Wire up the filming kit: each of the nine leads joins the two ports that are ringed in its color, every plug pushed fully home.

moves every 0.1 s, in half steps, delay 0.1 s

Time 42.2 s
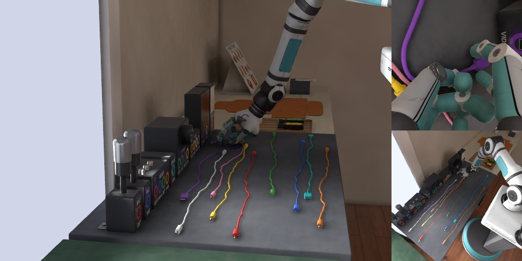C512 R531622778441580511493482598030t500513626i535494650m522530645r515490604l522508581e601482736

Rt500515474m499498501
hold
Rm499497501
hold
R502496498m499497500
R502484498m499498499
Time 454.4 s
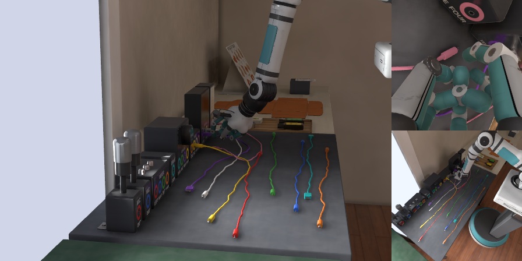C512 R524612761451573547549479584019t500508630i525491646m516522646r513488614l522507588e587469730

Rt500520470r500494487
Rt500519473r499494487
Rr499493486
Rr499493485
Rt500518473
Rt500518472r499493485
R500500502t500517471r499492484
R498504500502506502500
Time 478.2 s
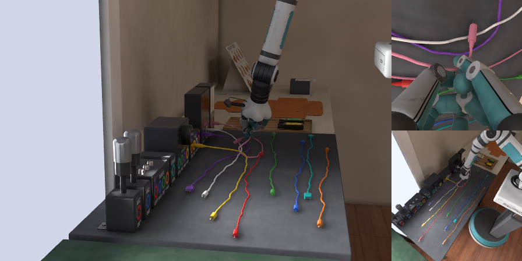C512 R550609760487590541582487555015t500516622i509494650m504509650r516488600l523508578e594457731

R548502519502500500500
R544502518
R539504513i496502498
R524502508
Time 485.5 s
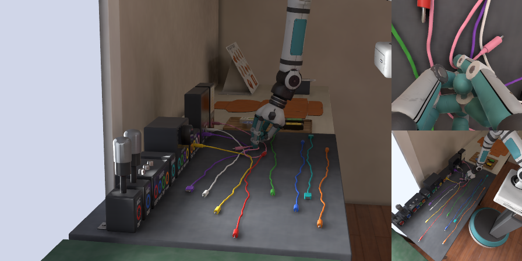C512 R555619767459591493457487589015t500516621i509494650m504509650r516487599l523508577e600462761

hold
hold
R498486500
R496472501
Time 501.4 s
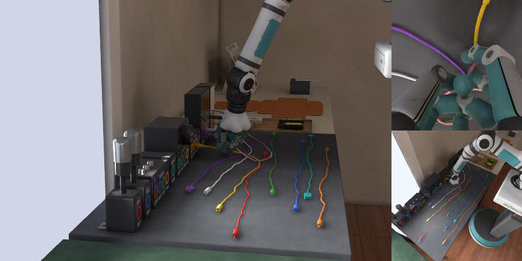C512 R530616734490596526578491562027t500519618i523493647m514520647r517486597l523508575e588468720

hold
Ri491503500m494492500
Ri490503500
Ri490503500m494492500
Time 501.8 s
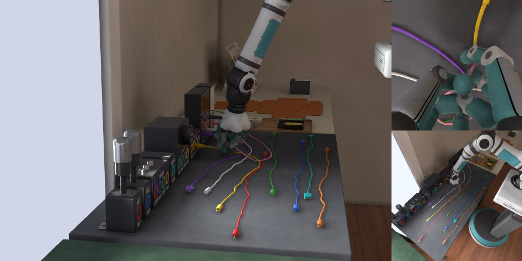C512 R530616734490596526578491562024t500519618i517494647m511515648r517486597l523508575e588468720

Ri490503499m494492499
Rm495493499
hold
hold
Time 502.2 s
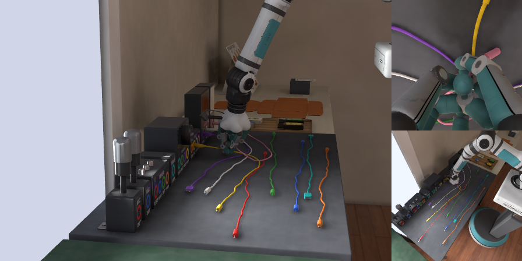C512 R530616734490596526578491562018t500519618i509496647m505509647r517486597l523508575e588468720

hold
Rm500498499
hold
hold
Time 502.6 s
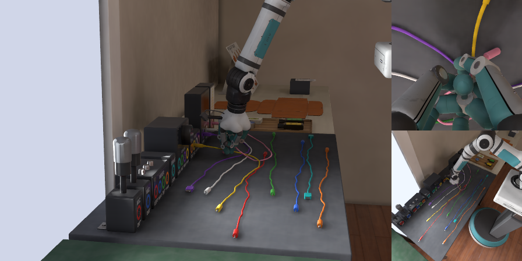C512 R530616734490596526578491562017t500519618i508496647m505508647r517486597l523508575e588468720

hold
hold
hold
R501486506504496501500
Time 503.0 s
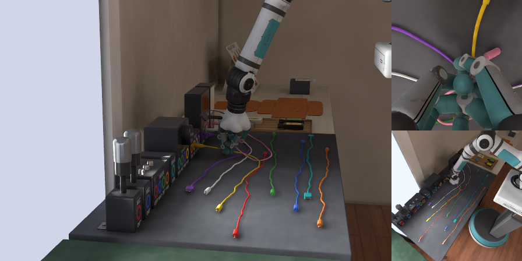C512 R530616734490596526578491562018t500519618i508496647m505508647r517486597l523508575e588468720

R500474510509490504500
R499470516511482506500
R500472522513476506500
R499480529514470508500
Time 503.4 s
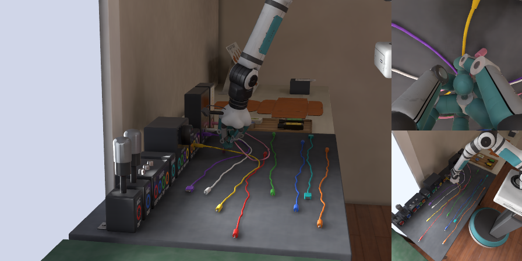C512 R529611737483593532570488571017t500519618i508496647m505509647r517486597l523508575e590463720

R497488529512466508500
R498494531509466506500
R498496531507466507500
R497498529508468509500
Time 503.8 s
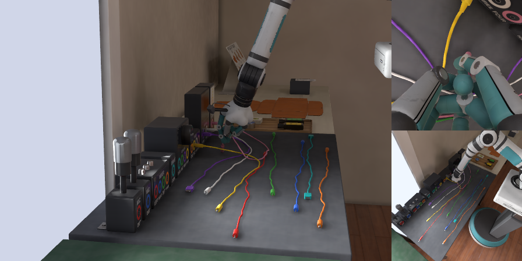C512 R528609743470590533551486585018t500519618i508496647m505509647r517486597l523508575e591461723

R497500527508468509500
R497500527505468507500
R497500529503470507500
R498500523503474507500
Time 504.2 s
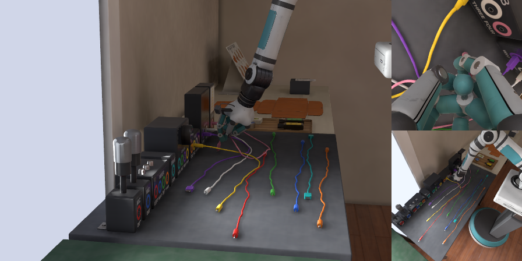C512 R526609749458586528531485594018t500519618i508496647m505509647r517486597l523508575e591461729

R499500516503480506500
R500498510
hold
R502498500500498500500
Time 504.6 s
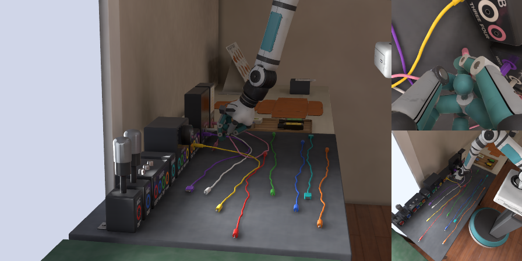C512 R526609751454585525523484596018t500519618i508496647m505509647r517486597l523508575e592461732

R502498500
hold
hold
hold
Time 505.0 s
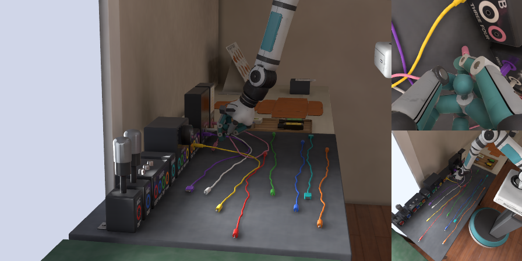C512 R526609751454585525522484596018t500519617i508496647m505509647r517486597l523508575e592461732

R498506502498498498500
R497514505497496494500
R497518505496496491500
R497520505496496491500
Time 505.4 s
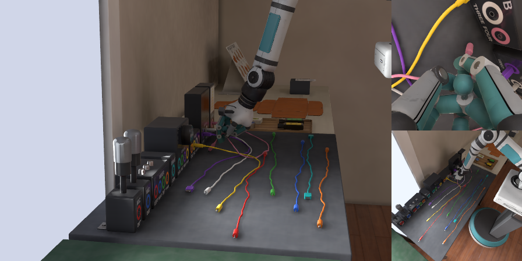C512 R525612751456587523520485597018t500519618i508496647m505509647r517486597l523508575e591462733

R496520503497496493500
R496516503495496493500
R498508502
hold
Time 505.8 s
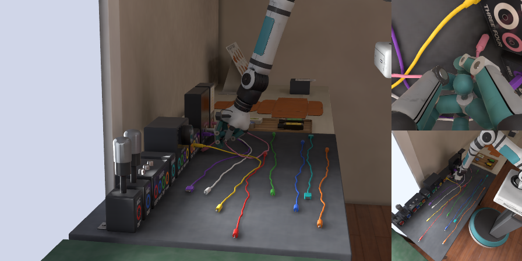C512 R524616752461590519516487598018t500519618i508496647m505509647r517486597l523508575e589466735

hold
hold
hold
hold
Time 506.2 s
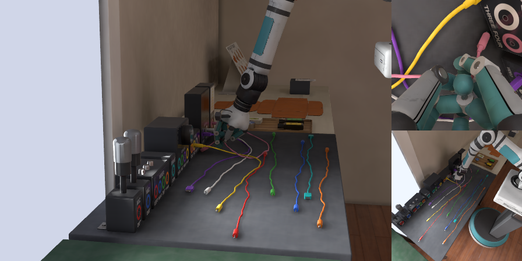C512 R524616752461590519516487598018t500519618i508496647m505509647r517486597l523508575e589466735

R496504503502494502500
R491508506503490504500
R487508507501488504500
R489506506501488504500
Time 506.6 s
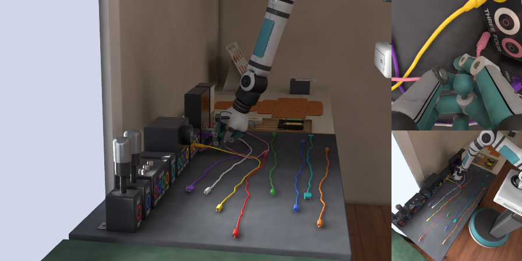C512 R522617752459589518512486598018t500519618i508496647m505509647r517486597l523508575e589467735

R494504503
R498500502500498502500
hold
hold
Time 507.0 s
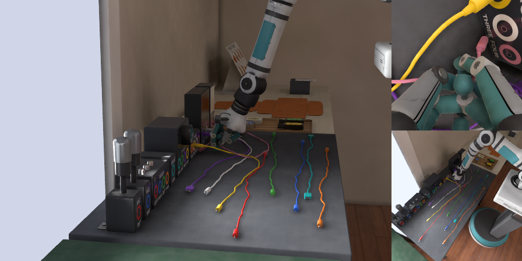C512 R521618753456588517508485599018t500519617i508496647m505509647r517486597l523508575e588469736

hold
R512500498501502506500
R521500494504504509500
R527502491505504513500
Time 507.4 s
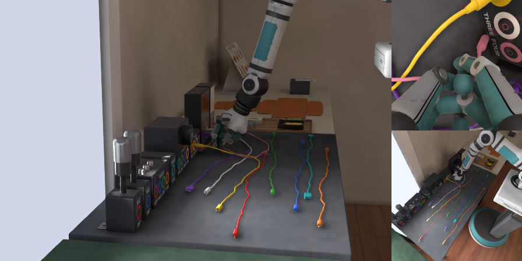C512 R522618752454587518509485598018t500519618i508496647m505509647r517486597l523508575e588469736

R529504490507506517500
R527506491508508519500
R520508490508508519500
R517508493507506517500
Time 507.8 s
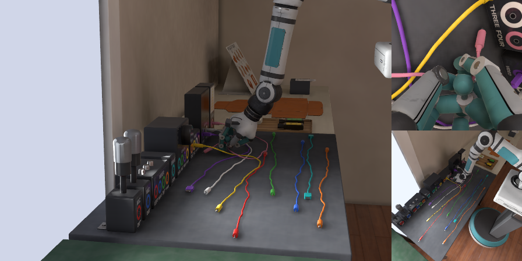C512 R527620750444579525517481597018t500519617i508496647m505509647r517486597l523508575e587471732

R513506495507504513500
hold
hold
hold
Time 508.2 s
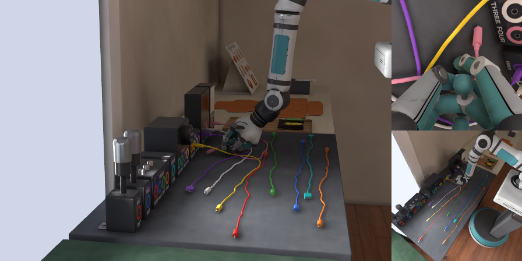C512 R529620749440575529520479596018t500519618i508496647m505509647r517486597l523508575e586473730

hold
hold
hold
Rm501500500
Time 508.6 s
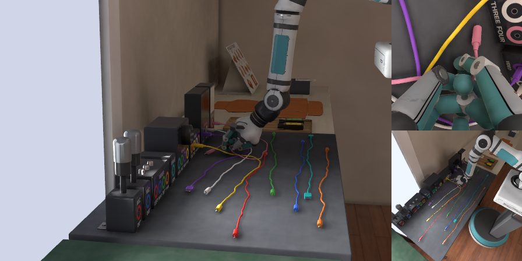C512 R529620749440575529520479596018t500519617i508496647m505509647r517486597l523508575e586473730

Ri496503497m507508501
hold
Rm507507500
Rm503503499
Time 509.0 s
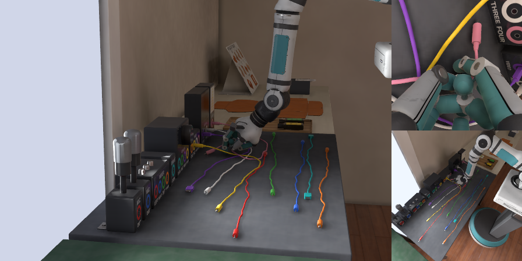C512 R529620749440575529520479596024t500519618i505498644m511516648r517486597l523508575e586473730

hold
hold
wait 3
R502498502497500496500
R502496502494500489500
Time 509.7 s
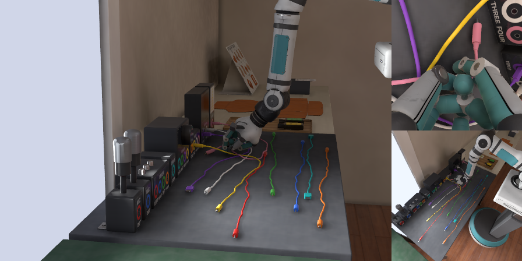C512 R529620749440575528520479596025t500519618i505498644m512517647r517486597l523508575e586473730

R500494502490502481500
R498492502489502476500
R496492501489500474500
R494494499489500476500
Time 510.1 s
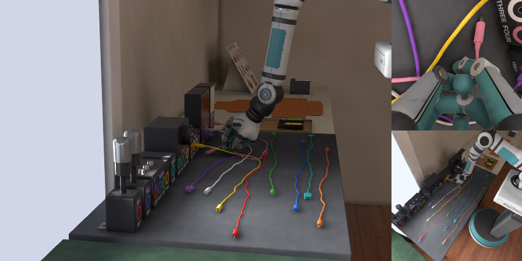C512 R529620749450583524518483597025t500519617i505499644m512517647r517486597l523508575e588470732

R485494499490500481500
R481494495491500487500
R489496496
R498498498
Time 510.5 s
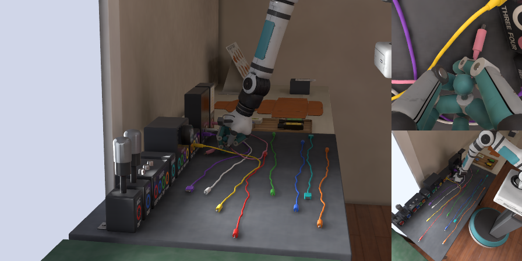C512 R526619748463591518516487598025t500519618i505499644m512517647r517486597l523508575e588468733

hold
hold
R503498504500494500500
R503498504500488502500
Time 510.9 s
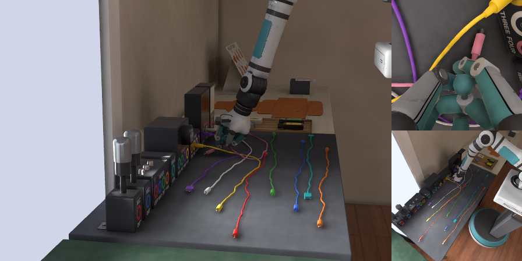C512 R525619748463591518515487598025t500519618i505499644m512517647r517486597l523508575e588468733

R503498504501486504500
R503500504501486504500
R501500504500484502500
R503500504500484502500
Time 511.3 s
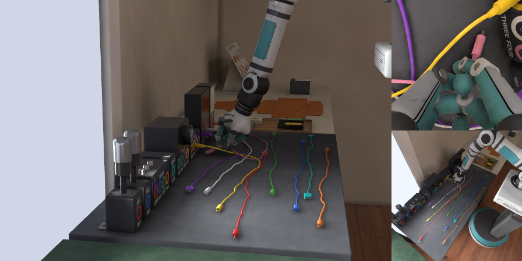C512 R525619748460591514505487599025t500519617i505499644m512517647r517486597l523508575e588468735

R501498504500486502500
R501498504500484502500
R501498504500484502500
R503498504500484502500
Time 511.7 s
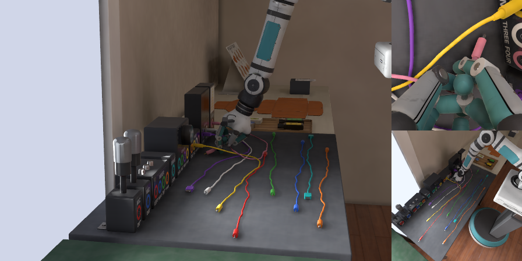C512 R525619749457590510493486599025t500519618i505499644m512517647r517486597l523508575e589468737

R500498502500482502500
R499498504500482500500
R501498504500484500500
R501498504498484500500
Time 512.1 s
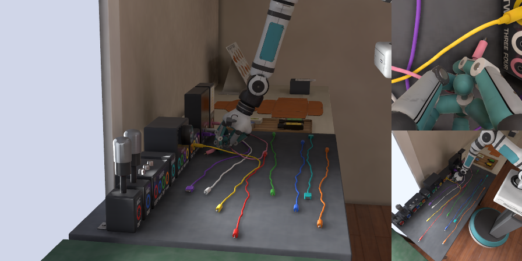C512 R524620749456590505483486597025t500519617i505499644m512517647r517486597l523508575e589468739

R500498502498484498500
R501498504500484498500
R500496502502484500500
R500496502500486500500
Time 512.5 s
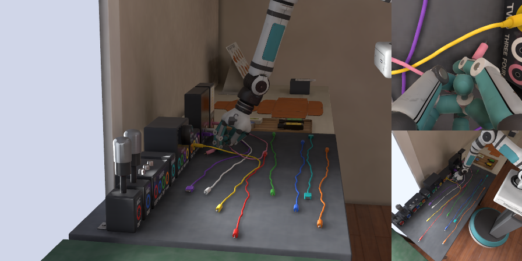C512 R524620750457590499470487594025t500519618i505499644m512517647r517486597l523508575e590469742

R498498502500486498500
R501498504500486498500
hold
hold
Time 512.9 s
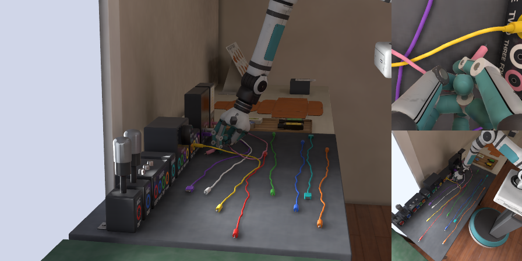C512 R524619750458591495461487591025t500519617i505499644m512517647r517486597l523508575e590469743

hold
hold
Ri510497501
hold
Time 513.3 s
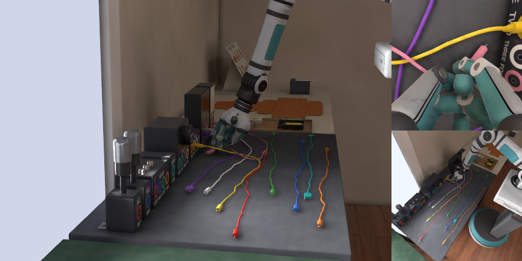C512 R524619750458591494460487591025t500519618i505499644m512517647r517486597l523508575e590469744

Ri511496502
Ri509497502
hold
hold
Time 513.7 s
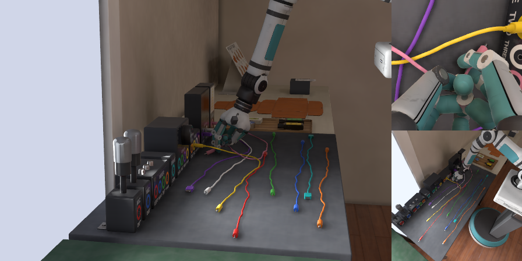C512 R524619750458591494460487591025t500519618i517494646m512517647r517486597l523508575e590469744

hold
hold
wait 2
R500500502500492500500
R498500502500486500500
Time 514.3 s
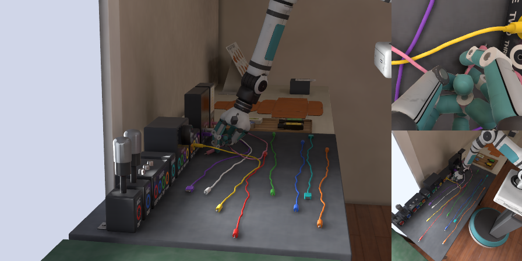C512 R524619750458591494459487591025t500519617i519494647m512517647r517486597l523508575e590469744

R496500503500484500500
R498500502500484500500
hold
hold
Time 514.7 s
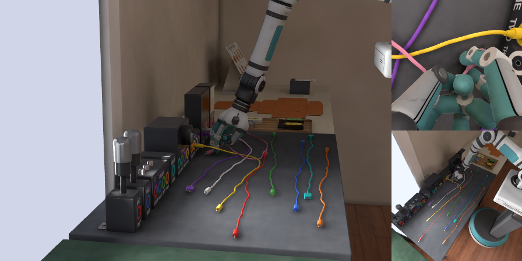C512 R523620750459591490449487585025t500519617i519494647m512517647r517486597l523508575e590470746

hold
Ri492503500m495493500
hold
Ri493502500
